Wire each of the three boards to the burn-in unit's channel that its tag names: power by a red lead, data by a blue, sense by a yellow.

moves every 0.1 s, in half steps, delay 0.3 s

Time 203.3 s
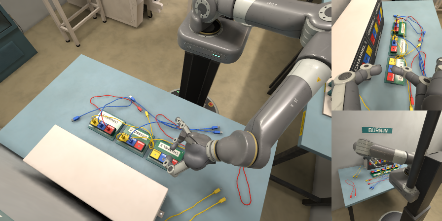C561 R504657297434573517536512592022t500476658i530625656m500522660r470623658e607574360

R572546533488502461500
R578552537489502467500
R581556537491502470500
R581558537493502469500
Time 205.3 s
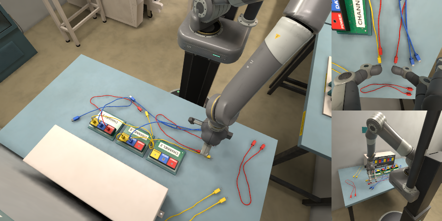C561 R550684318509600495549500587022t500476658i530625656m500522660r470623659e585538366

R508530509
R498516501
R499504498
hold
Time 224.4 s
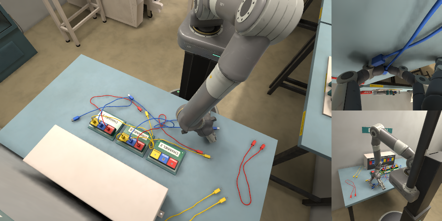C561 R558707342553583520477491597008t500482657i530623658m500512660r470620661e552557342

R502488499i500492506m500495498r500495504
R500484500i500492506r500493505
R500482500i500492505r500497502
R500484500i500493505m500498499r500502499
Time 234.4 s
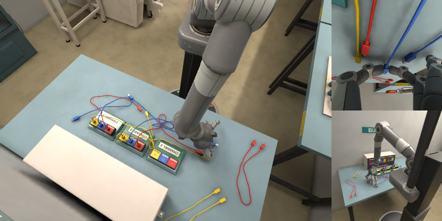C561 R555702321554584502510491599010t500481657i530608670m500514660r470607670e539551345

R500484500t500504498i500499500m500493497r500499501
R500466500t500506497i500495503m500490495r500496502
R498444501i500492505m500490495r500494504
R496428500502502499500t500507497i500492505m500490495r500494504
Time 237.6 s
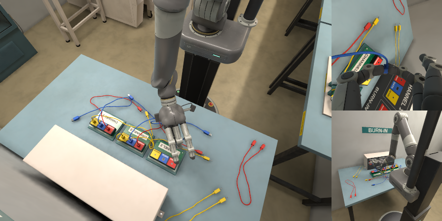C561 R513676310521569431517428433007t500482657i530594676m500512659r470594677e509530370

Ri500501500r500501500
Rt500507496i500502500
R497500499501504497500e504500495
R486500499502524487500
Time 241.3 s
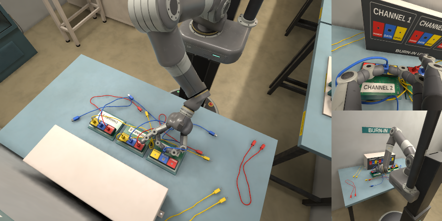C561 R499687306450550429414483549007t500482658i530594677m500512660r470594677e493562356

R499516494t500508496m500488494
R499514498i500501500
R498512501i500501500
R498510501
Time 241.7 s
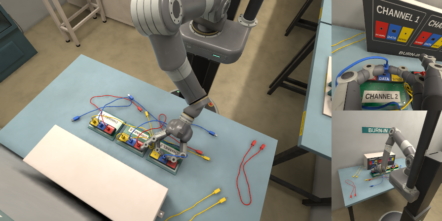C561 R498690301450550429414483549007t500482658i530593677m500512660r470594676e494564354

R500506500
R500504500
hold
Rt500509495m500486492r500501500
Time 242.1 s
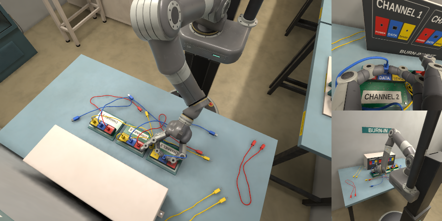C561 R498692301450550429414484549007t500482658i530595677m500513660r470594676e493566353

Rt500510494m500483490
Rt500513493m500480488
R498508501t500514492m500478486
R498512501t500515491m500477485
R498510501
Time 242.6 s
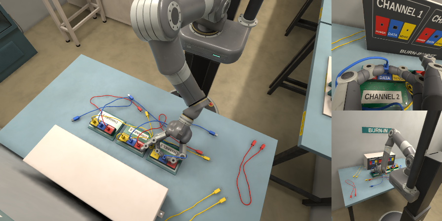C561 R498692301450550429414484548007t500482658i530595677m500512660r470595676e493566353

hold
R497508502502502499500
hold
hold
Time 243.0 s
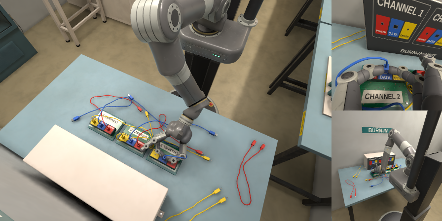C561 R498693301450550429414484548006t500482657i530595677m500512659r470595676e493567353

R498504501t500517490m500474483
R500498500t500519489i500501499m500472481
R500496500t500513492i500508496m500479487r500508496
Rt500503497i500517491m500495496r500517491
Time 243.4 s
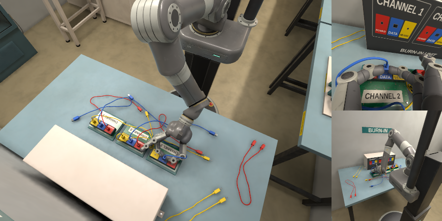C561 R498693301450551430414484549006t500482657i530595677m500512659r470595676e493567353

Rt500495500i500522487m500507500r500523487
Rt500494500i500519488m500509500r500517489
Rt500494500i500513490m500509500r500515488
Ri500509492
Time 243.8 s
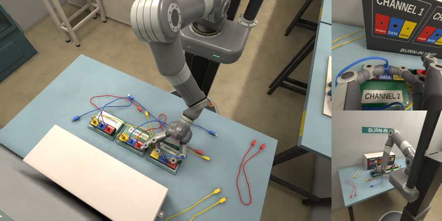C561 R498693301450551430414484549008t500482658i530606671m500513660r470606671e494567353

Rt500499500i500505496m500501500
R500498500
R499490498504508495500i500505496
R499482498509518488500
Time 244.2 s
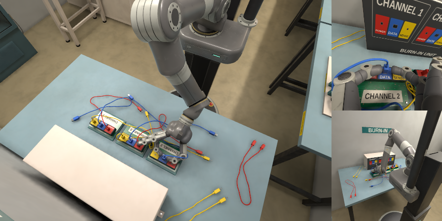C561 R498692302450551430414484549023t500476657i530620661m500522660r470623658e494567353

R499480494513524483500
R496482493513528483500
R495486491512524486500
R496492493510516489500t500504500m500496500
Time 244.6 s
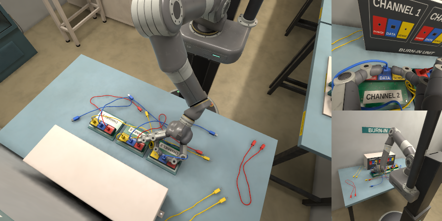C561 R498690301447559439419487558021t500476658i530623658m500521660r470625657e496559355

R495496496504508495500t500505500
R499498498501502497500m500496500
Rt500504500m500496500
Rt500503500m500496500
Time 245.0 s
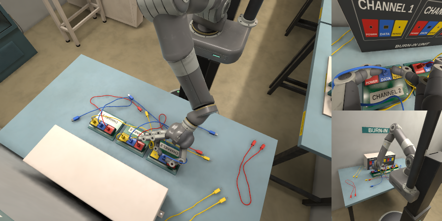C561 R497688300444566450427489567018t500478658i530623659m500519660r470625656e497553357

Rt500503500m500496500
Rt500504500m500496500
Rt500504500m500496500
Rt500504500m500496501
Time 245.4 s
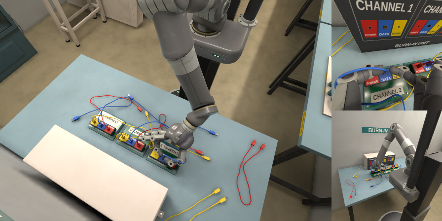C561 R497688300445567450427490567008t500482658i530623659m500514660r470625656e497553358

Rt500504500m500496501
Rt500504500m500495500
Rt500505500m500494500
Rt500500499m500499499
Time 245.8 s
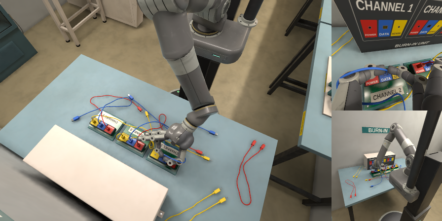C561 R497688300445567450427490567001t500486658i530623659m500510660r470625656e497553358

Rt500508495i500499500m500487492r500497503
Rt500515490i500496503m500477484r500494505
Rt500516489i500492506m500475482r500493506
Rt500512493i500491507m500480488r500492506
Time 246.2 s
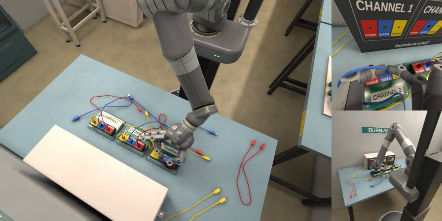C561 R497688300445567450427490567000t500487659i530622659m500509661r470624657e497553358

R498506501t500509495i500494504m500484491r500492506
R498512501i500497502r500492506e492514495
R498516501t500510494m500482490r500492505e493518493
R498520501t500512493m500480488r500492505e495518491
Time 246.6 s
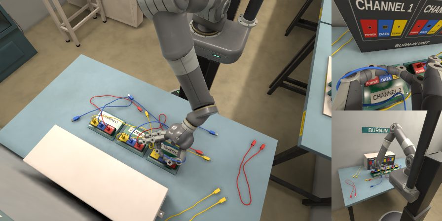C561 R497688300445567450427490567000t500488657i530609670m500509660r470616664e497554358

R496522500t500514492m500477486r500492505e498518492
R497524502t500515492m500476485r500492505e498520492
R498526504502502499500t500516492m500474483r500492505e495524491
R499526505t500516492m500473481r500491504
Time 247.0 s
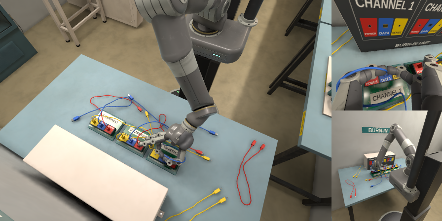C561 R496689300445566449427490567000t500489655i530605672m500507657r470606670e496555357

Rt500516491r500494503
R498526508r500496502
Rr500498501
hold
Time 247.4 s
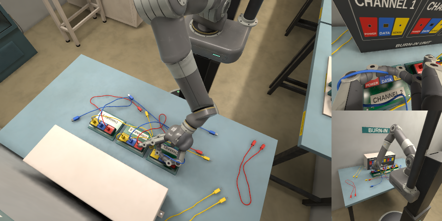C561 R496690299445566449427490567000t500491654i530605672m500505657r470597675e496556357

R498524508
R499512505
R500500500t500515491i500504497m500474483
R500498500t500509495i500505496m500483489r500508496
Rt500496500i500514490m500501498r500517491
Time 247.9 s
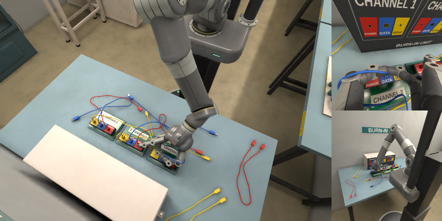C561 R496690299445567450427490567000t500491655i530605672m500505656r470594676e496556357

Rt500487503i500514490m500514502r500527483
Rt500487503i500520484m500516502r500522485
Rt500489502i500511490m500517503r500515489
Ri500505496m500508502r500507494
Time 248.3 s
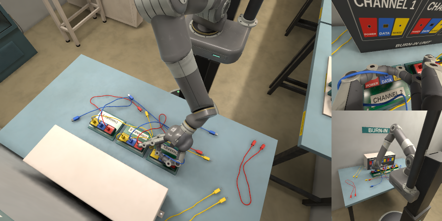C561 R496689299445567450427490568000t500489656i530610669m500506657r470605671e496555357

Rt500496500i500505496m500502501
R501498502t500495500m500501500
R510494517t500494500i500503497m500501500r500503497
R519490535502500499500
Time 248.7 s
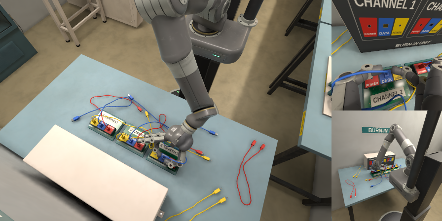C561 R496689299445567450427490568022t500477658i530622660m500523660r470623659e496555357

R524486546515500493500i500502498
R528484553528500488500t500498501e504450533
R531476554528500485500
R530470552522500486500
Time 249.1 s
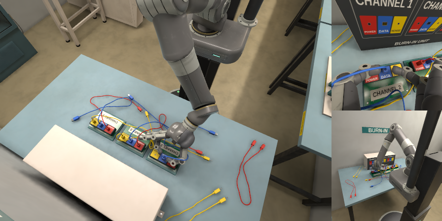C561 R499688304445568452427489567027t500473657i530622659m500523660r470622659e498551359

R526466543514500492500t500500501
R518468529t500501500
R509480515
Rt500501500r500504496
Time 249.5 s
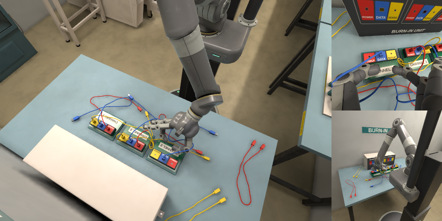C561 R506682317453581466426484565028t500472658i530623659m500523660r470622659e500539367

Rt500501500r500505495
Rr500506494
hold
Rr500506493
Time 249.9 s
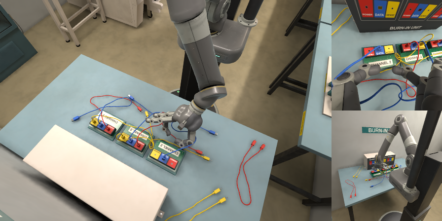C561 R507679319453581466426484565027t500473658i530623659m500523660r470622659e502536369

Rr500506493
Rt500500499r500506493
Rr500507492
R500498500500502500500i500502498m500499500r500503496
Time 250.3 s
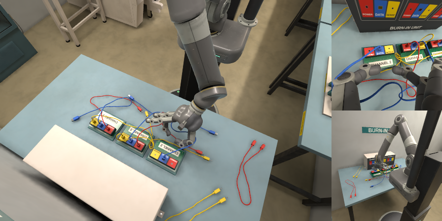C561 R507679319453582466426484565026t500474658i530623659m500523660r470624658e502536369

R495494503494510494500t500502499i500501499m500496498r500500499
R489490509488520488500t500502500i500502498m500499500e482490525
R487488513482530483500t500503499i500501499m500496498r500501499e477490531
R486490511478540476500t500499501i500503497m500501501r500505496
R488490507476546472500t500500501i500504496
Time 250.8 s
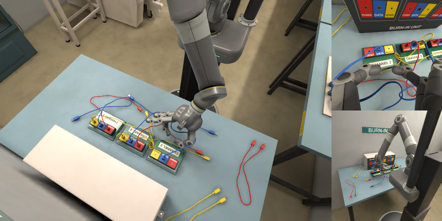C561 R506679319454582466429488569023t500475657i530622659m500522659r470621660e500535372

R490490506475550471500r500506494
R490490506475550471500r500505495e474492534
R489490509475550471500e472494536
R490490506478550471500i500503497r500501500e478492537
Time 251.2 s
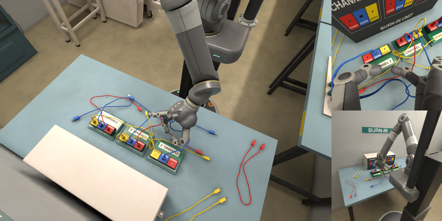C561 R503676321459585466459516590023t500476658i530622660m500522660r470623658e496532379

R491488505478550471500r500499501e481492538
R491486505478552471500r500498502e482490536
R491486505480552470500e483490538
R493486504481550469500i500503497r500502498e485492537
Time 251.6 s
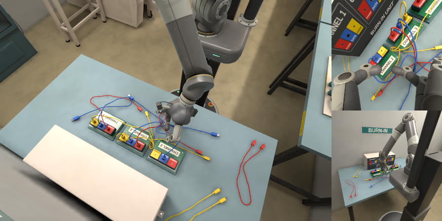C561 R501674323464587466497536593023t500476658i530621660m500522660r470627655e490530387

R493484504482550471500e488490538
R493482504482552471500e491490536
R496484505484552470500i500503497e493490535
R496484505485552472500e495490534
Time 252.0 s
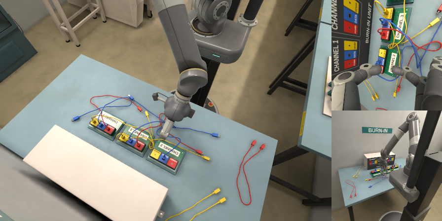C561 R500671324471589465542545579023t500476658i530620661m500522660r470623659e487528395

R497482502485552472500i500503497e499490533
R497480502487552471500i500503497e502488534
R497478502488554470500i500506494e503486531
R498480501488554470500
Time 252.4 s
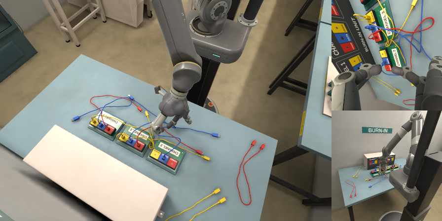C561 R499667325476590465578539548023t500476658i530618662m500522660r470623659e487526403

R498480501488554470500
R499478503490552471500
R499476503493548474500e514484527
R501472502494538478500e514486527
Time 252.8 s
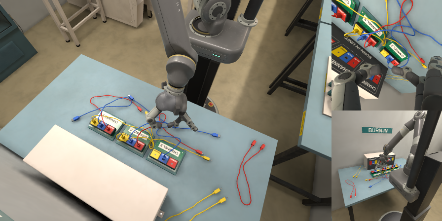C561 R499663325483592465597521507023t500476658i530618663m500522660r470623659e488522409

R501472502495528484500
R501484502499514491500
R500496500
hold
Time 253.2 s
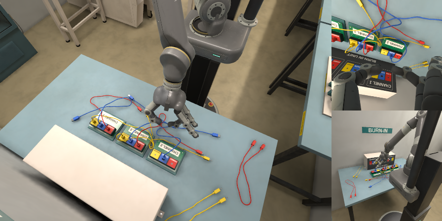C561 R499657326488592464596502473023t500476658i530619662m500522660r470623659e492518415

hold
hold
R497490483503496505500t500498500m500502500
R491484466508490509500
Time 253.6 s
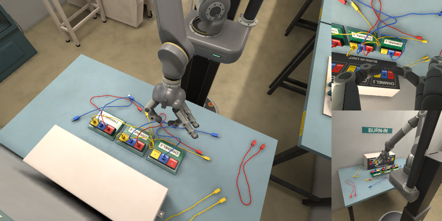C561 R499655326489593465595500469023t500476658i530619662m500522660r470623659e492518415

R498494462517476520500
R505508466528464530500
R511518465534458533500e492536409
R512524462539456533500e492546399
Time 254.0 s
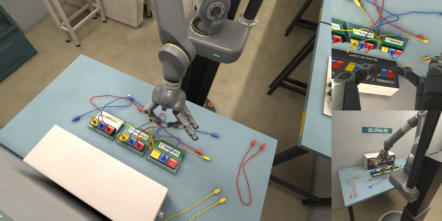C561 R498654320484594470597510479026t500474658i530619662m500524660r470623659e491520410

R513532459542456531500e500556388
R518538456543456528500
R521542454542456523500
R520544455546458521500
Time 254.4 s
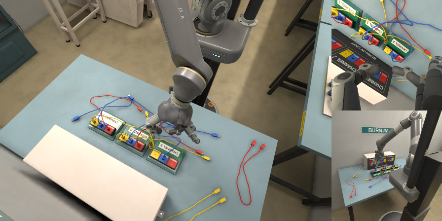C561 R500659313469594489593533518027t500474658i530619662m500524660r470623659e489530389

R517542462548460518500e533582396
R516540465550460516500e535582408
R512536469551460514500e542580416
R510534475550462509500e545576428
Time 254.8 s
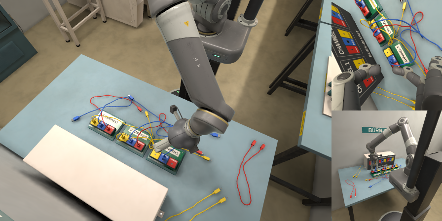C561 R504668303455589509574532559027t500474658i530619662m500524660r470623659e495547364

R508530483545470505500e540570443
R504526488537478503500
R500526493521486504500
R501526497507494503500
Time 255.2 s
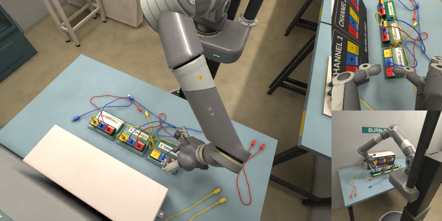C561 R506675298445579525554511583027t500474658i530619662m500524660r470623659e504564348

R500516500
R500504500
hold
hold
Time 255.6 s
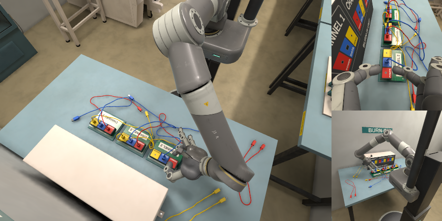C561 R506680297441574532547499588027t500474658i530619662m500524660r470623659e507570344

hold
R493514504
R485528509
R476540515e476526503
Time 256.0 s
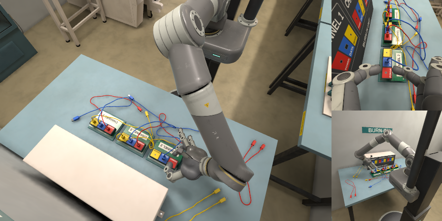C561 R506680297441574531547500588027t500474658i530619662m500524660r470623659e507570344

R470546516
R470544516
R476536515
R486526508
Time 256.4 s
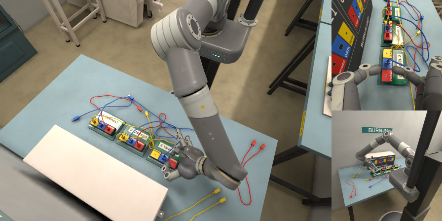C561 R502687299441574531547500588027t500474658i530619662m500524660r470623659e503575344

R495518503
hold
hold
hold
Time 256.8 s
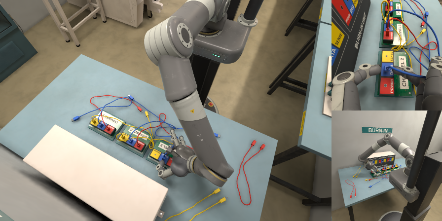C561 R498695302441574531547500588027t500474658i530619662m500524660r470623659e501579344

R500500500
Rt500505500m500496500r500502498
Rt500506500m500495500
Rm500495500
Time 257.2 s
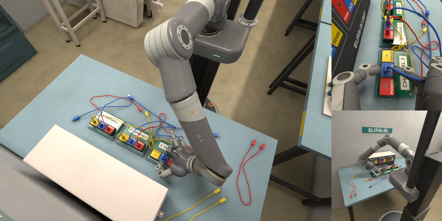C561 R498695302441574531547500588027t500474658i530619662m500524660r470623659e501579344

Rt500504500m500495500
Rt500503500m500495500
Rt500503500m500498500
Rt500504499m500500499
